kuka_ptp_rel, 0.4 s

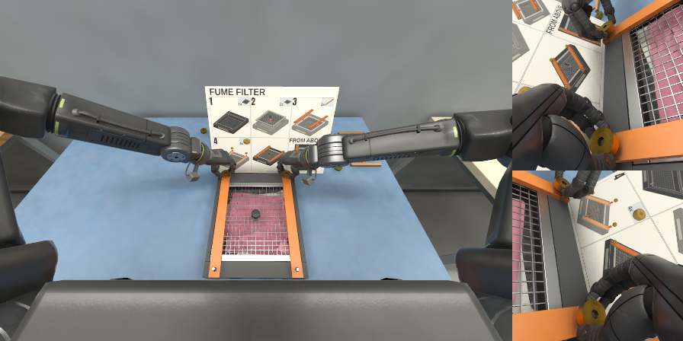R joints 104 47 -129 122 52 -31 49, 451 -104 66, -1 0 -100, 68 74 -1, 21, tips 13 22 104, 20 55 105, 5 56 105, -8 36 47, -18 35 43. L joints 115 38 -144 117 77 -12 20, 453 107 66, 0 0 -100, -46 89 1, 20, tips 10 -24 104, 21 -56 105, 5 -56 104, -9 -35 47, -18 -35 43. Torso joints 744. Base. Head 0 55. Camera 127 0 553, 57 0 -82, 0 -100 0

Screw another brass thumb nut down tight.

R: PTP_REL {A1 -8.53, A2 -2.10, A3 9.06, A4 4.25, A5 -11.46, A6 -24.71, A7 29.93}
R: GRIP(6.7)
R: SET_thumb({thumb_x -0.6, thumb_y -6.0, thumb_z 3.0})
R: SET_index({index_x 0.6, index_y 3.5, index_z 1.3})
R: SET_middle({middle_x 0.3, middle_y 3.1, middle_z 2.0})
L: PTP_REL {A1 -20.28, A2 8.88, A3 27.89, A4 -10.66, A5 23.86, A6 -29.19, A7 -53.21}
L: GRIP(6.0)
L: SET_thumb({thumb_x -2.0, thumb_y 16.8, thumb_z 9.4})
L: SET_index({index_x 2.0, index_y -9.6, index_z 3.2})
L: SET_middle({middle_x -0.3, middle_y -9.1, middle_z 4.1})
